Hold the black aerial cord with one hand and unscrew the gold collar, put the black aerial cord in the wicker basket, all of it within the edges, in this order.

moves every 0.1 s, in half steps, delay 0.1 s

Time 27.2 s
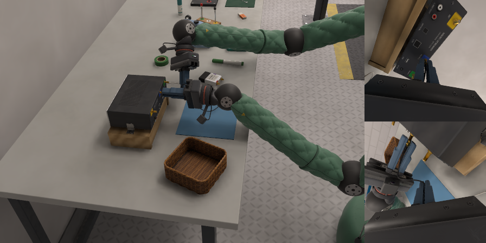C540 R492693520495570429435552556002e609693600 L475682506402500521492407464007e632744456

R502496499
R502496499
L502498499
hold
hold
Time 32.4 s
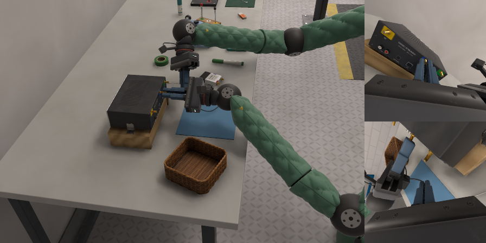C540 R492693519495570429435552556002e609693600 L475682506402500521517438577007e613729413

L507494499590500480500
L507494499590500480500
L507494499592500479500e551544624
L509494498589500479500
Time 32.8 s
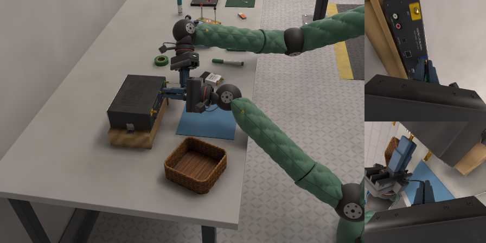C540 R492693520495570429435552556002e609693600 L475682506402500521505402520007e624741436

L509494498589500479500
L509496498570500484500
L509496498533500493500
L507496496509500498500
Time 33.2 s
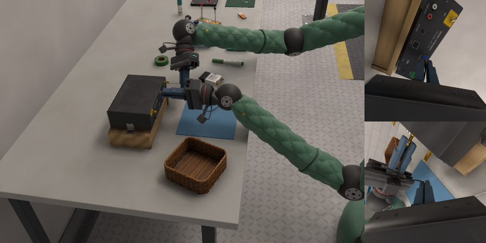C540 R492693520495570429435552556002e609693600 L475682505402500521493407465007e631744454

hold
hold
hold
L503496497
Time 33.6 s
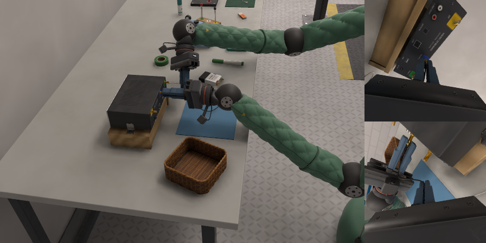C540 R492693520495570429435552556002e609693600 L475682505402500521492407464007e631744454

hold
hold
hold
hold
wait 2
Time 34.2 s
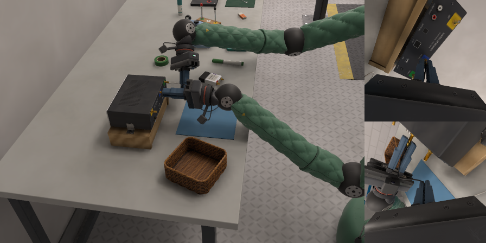C540 R492693520495570429435552556002e609693600 L475682505402500521492407464007e631744454

hold
L502498499500500500510
L502498499500500500508
hold
L502496499
L503496497497500500500
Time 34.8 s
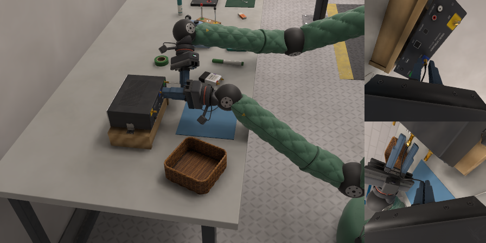C540 R492693520495570429435552556002e609693600 L475682505402500521492407464015e631744454

L506496498485500504500
L507494499469500510500
L504494499446500513500
L503496497426500517500
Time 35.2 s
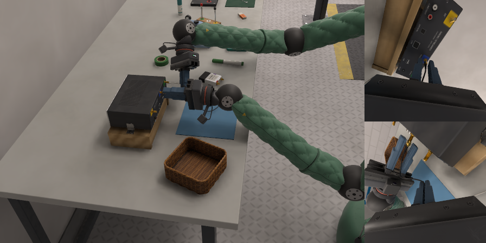C540 R492693520495570429435552556002e609693600 L476682506402500521496402480015e628743445

L502498496416500520500e448466395
L500498497413500520500
L502496499413500520500
L502496499414500519500
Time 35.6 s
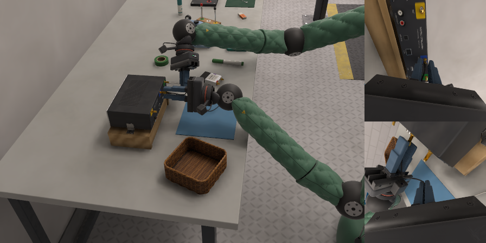C540 R492693520495570429435552556002e609693600 L475682506402500521509410542015e618735421

L502496499414500519500
L500496500413502520500e446428422
L500496500414502519500
L502496499416500517500
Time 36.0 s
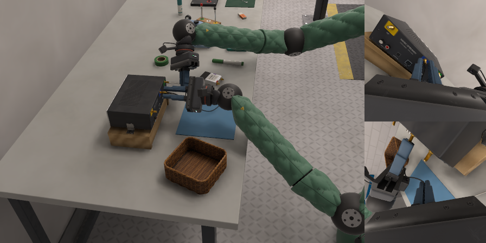C540 R492693519495570429435552556002e609693600 L475682505402499521519457588015e607720402

L503496500414500519500
L501496502414502519500
L500496500414502519500
L501496502413500520500
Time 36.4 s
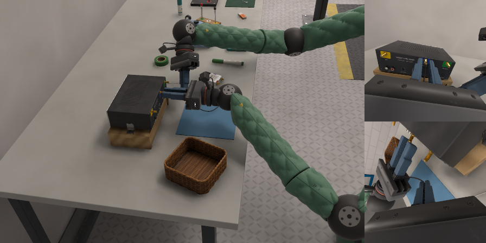C540 R492693519495570429435552556002e609693600 L475682505402499521520522596015e598702390

L501496502414500519500
L501496502416500517500
L501494502413500517500
L503496500423500517500
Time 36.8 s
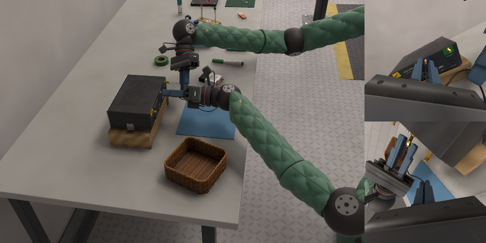C540 R492693519495570429435552556002e609693600 L475682505402499520512578561015e591684384

L503496500455502508500
L503498500484502503500
hold
L503498500502500499484
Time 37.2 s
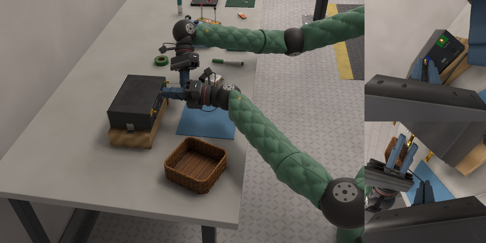C540 R492693519495570429435552556002e609693600 L475682505402499521507593536016e589679382

hold
L503496500
hold
L502496499509500498500
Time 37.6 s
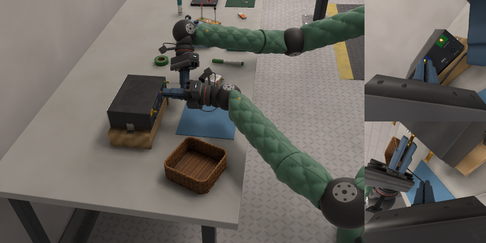C540 R492693519495570429435552556002e609693600 L475682505402500521508593536007e589678383

L503496500542500491500e512548518
L503496500577502483500
L503496500590500480500
L503496500593500478500
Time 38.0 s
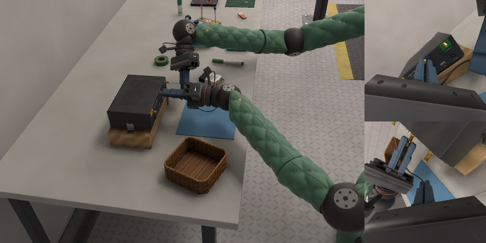C540 R492693519495570429435552556002e609693600 L475682505402500521515572568007e594691385

L504494502592500479500
L506494501592500479500e539594553
L506494501590500480500
L506494501592500479500
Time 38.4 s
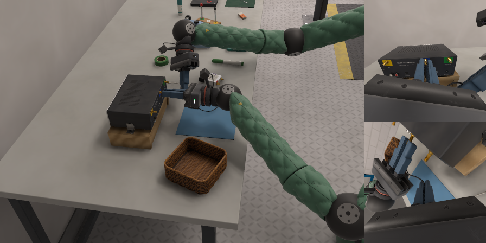C540 R492693519495570429435552556002e609693600 L475682506402500521521510597007e602710394

L506494501589500479500
L506494501590500480500
L506494501593498481500
L507494499593500478500e553576602
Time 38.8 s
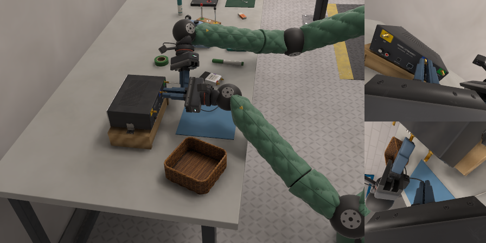C540 R492693519495570429435552556002e609693600 L475682506402500521518444581007e612727410

L507494499589500479500
L507496499592500479500
L507496499593500481500
L507496499592500479500
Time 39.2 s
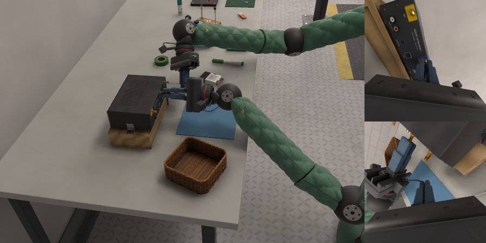C540 R492693520495570429435552556002e609693600 L475682505402500521506404527007e623740432

L507496499592500479500
L509496498583500481500
L506496498549498488500
L503498500517498496500
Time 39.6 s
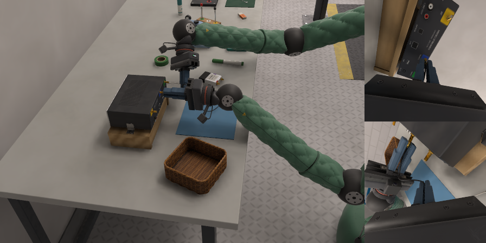C540 R492693520495570429435552556002e609693600 L476682505402500521493406467007e631744452

R500498497 L502498499
hold
hold
hold
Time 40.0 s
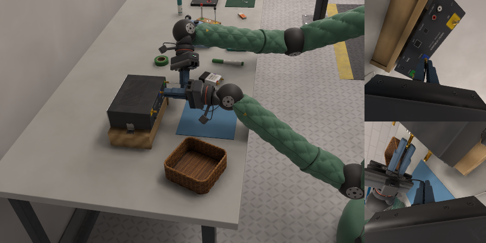C540 R492693520495570429435552556002e609693600 L476682505402500521492407464007e632744453

L502494499
R502496499 L503492497
L503494497
hold
hold
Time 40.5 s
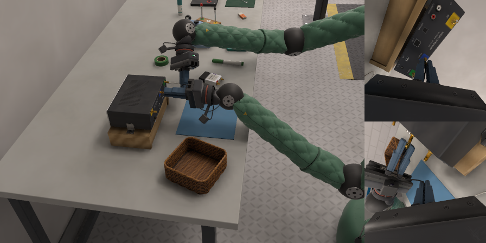C540 R492693520495570429435552556002e609693600 L476682505402500521492407464007e632744453

hold
L506496498
L512496495
L516496494497500500500e504502499
R504494499 L519498495493500501500e504504492
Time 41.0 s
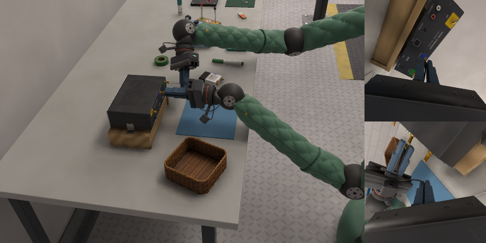C540 R492693520495570429435552556002e609693600 L478681505402500521493407464007e633745452

R508480506 L521496493488500505500e500504482
R511464514 L523494494484500506522e498504473
R515452519 L523490494481500505500e494500471
R518446519 L522488492478500505500e490498466
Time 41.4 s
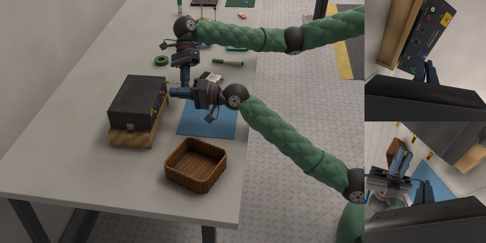C540 R494687523494570429435552556002e609691603 L482681504402500520495403476026e634747447

R520442515501502502500 L521486493475502505500e487494462
R520440509503504503500 L518486493474500506500e484492459
R524438507504506505500 L519482495472500507500e482490456
R528438503507508505500 L519480492471500506500e480488454
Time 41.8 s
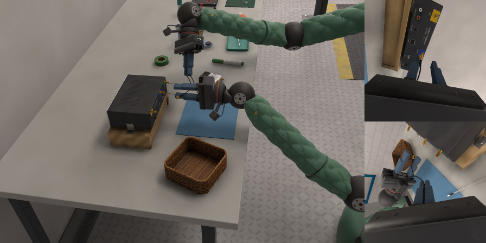C540 R497676525492571430436550558002e610688608 L486679503402500521499400493029e632746438

R533436502508510506500 L519480485475500505500
R539432504506512508500 L516478472478500505500
R545428504508514509500 L518472456474502506500
R549422503510516510500 L524464441469502507500
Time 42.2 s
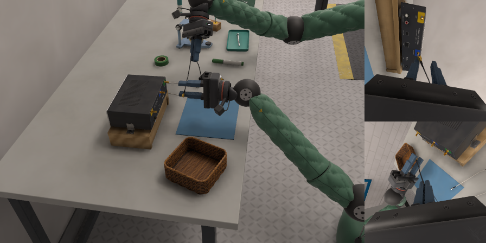C540 R505663526482574435438543566002e611684615 L490675499402500521502401512029e629743424

R545420494512516511500e497476515 L529464432467502507500
R538418487510518512500e488470505 L530466421463504505503
R524418475510518510500e478460492 L533474411462508501500
R509418467510516510500e469454479 L535478404465510498500
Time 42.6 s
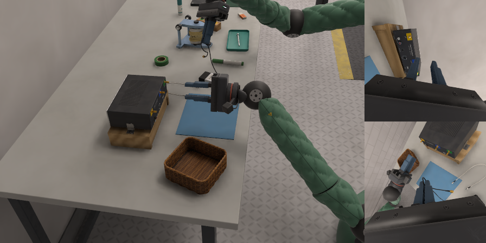C540 R513646525467576444445532577002e610677618 L496668484403502523507408538029e626735395

R498426460509514511500e466452471 L537484400465512495500
R494434461509514511500e466452468 L537484400464514494500
R490442454509516511500 L538484399462514495500
R488454445509516511500 L539486400462512495503
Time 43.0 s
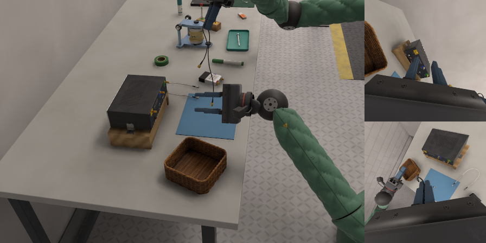C540 R513631517456577454452523585002e603666612 L504665463405513529508421561032e630716359

R487468433509514511500 L538486401464512494500e537390366
R482480424508514509500 L538484401464514494500e543384376
R480488416508514509500 L538484404464514494500
R479494411508514509500 L536486403464512494500
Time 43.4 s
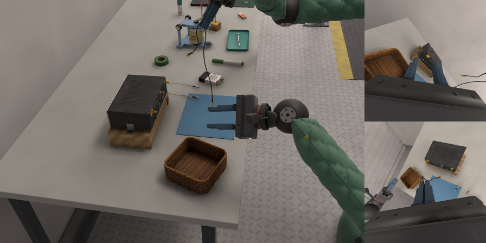C540 R509625501446576464460514591002e596659600 L512663441409525532512440579035e641690331

R478492407508514509500 L539484400462512495500
R479492406508514509500e469476409 L541486399462514495504
R481492404508514509500 L539484400465514495500
R480494403508512509500 L538484401466512494500
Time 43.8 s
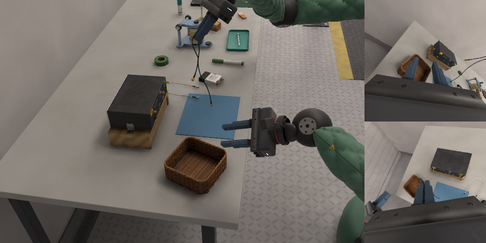C540 R504625480438574475469506595002e590652582 L521661419413537532518463591039e657661311

R482492412508510509500 L534486415471510496500
R485494422505508506500 L528490433476508496500
R491496435501504504500 L515492464487504497500
R492498447
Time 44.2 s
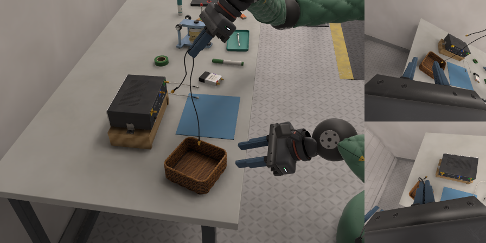C540 R500624461433572483476500597002e587646567 L527658402416546529523481595039e669643305

R493496451
R496494451e496494439
R500496459 L504496502
R500496472
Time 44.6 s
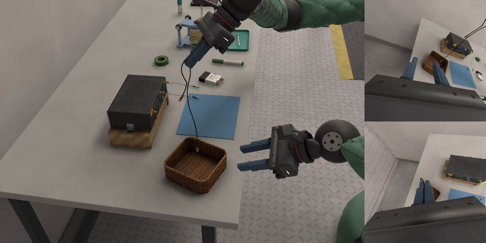C540 R498624449433572483475500597002e586644557 L527659402416547529523481596039e670643305

R501494486
hold
hold
hold
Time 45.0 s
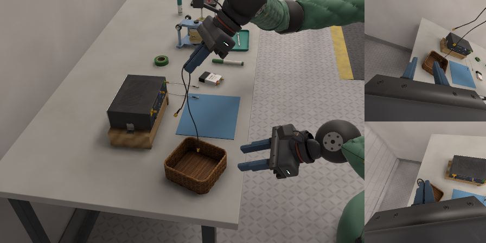C540 R498624446432572483476500597002e586643555 L527659402416547529523481595039e669643305

hold
hold
R505496503 L504496502
L504498505
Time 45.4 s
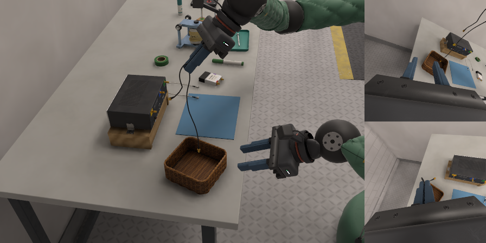C540 R498624446432572483476500597002e586643555 L527659402416547529523481595039e670643305

hold
hold
hold
hold
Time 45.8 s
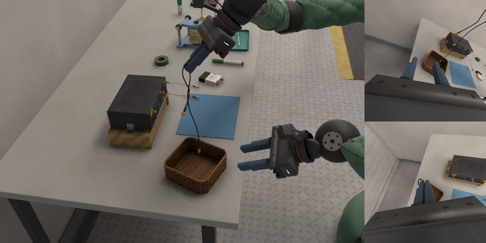C540 R498624446432572483476500597002e586643555 L527659402416547529523481595039e669643305

hold
hold
hold
hold
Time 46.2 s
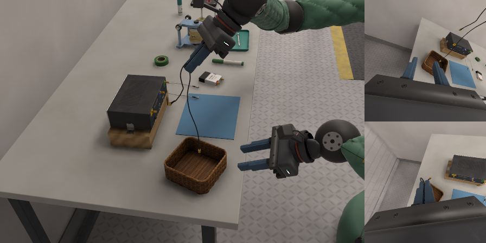C540 R498624446432572483476500597002e586643555 L527659402416547529523481595039e669643305

hold
hold
hold
hold
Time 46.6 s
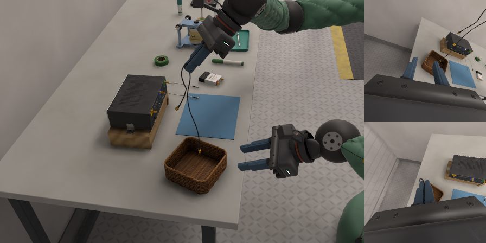C540 R498624446432572483476500597002e586643555 L527659402416547529523481595039e669643305

hold
hold
hold
hold
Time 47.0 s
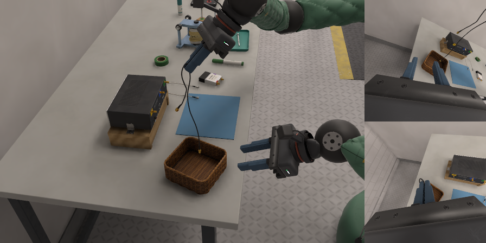C540 R498624446432572483476500597002e586643555 L527659402416547529523481595039e669643305

hold
hold
hold
hold
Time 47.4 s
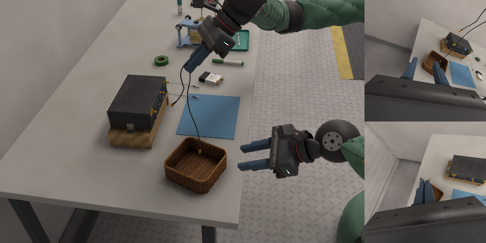C540 R498624446432572483476500597002e586643555 L527659402416547529523481595039e669643305

hold
hold
hold
hold
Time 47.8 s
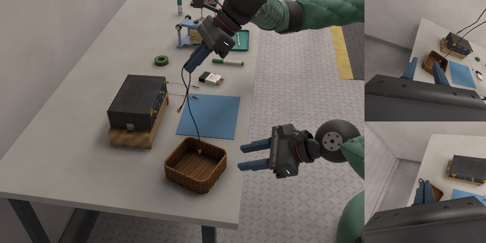C540 R498624446432572483476500597002e586643555 L527659402416547529523481595039e669643305

hold
hold
hold
hold
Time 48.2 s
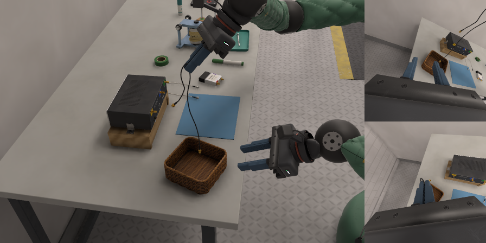C540 R498624446432572483476500597002e586643555 L527659402416547529523481595039e669643305

hold
hold
hold
hold
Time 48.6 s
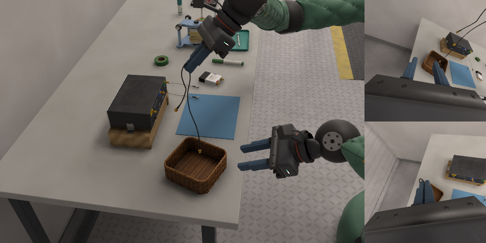C540 R498624446432572483476500597002e586643555 L527659402416547529523481595039e669643305

hold
hold
hold
hold
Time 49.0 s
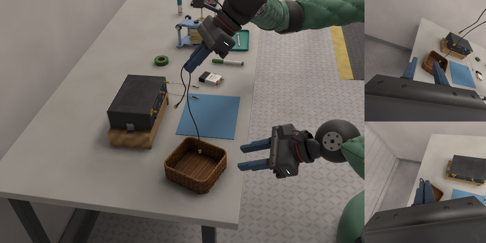C540 R498624446432572483476500597002e586643555 L527659402416547529523481595039e669643305

hold
hold
hold
hold
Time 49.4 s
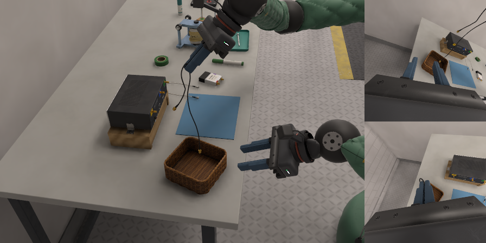C540 R498624446432572483476500597002e586643555 L527659402416547529523481595039e669643305

hold
hold
hold
hold
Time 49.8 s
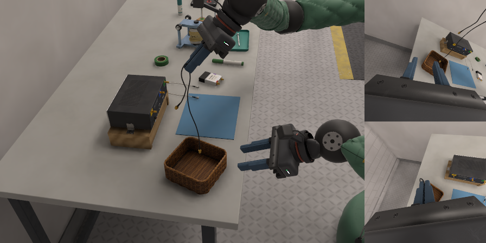C540 R498624446432572483476500597002e586643555 L527659402416547529523481595039e669643305

hold
hold
hold
hold
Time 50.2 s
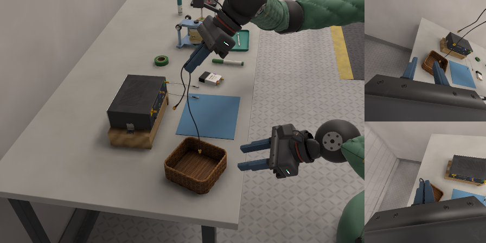C540 R498624446432572483476500597002e586643555 L527659402416547529523481595039e669643305

hold
hold
hold
hold
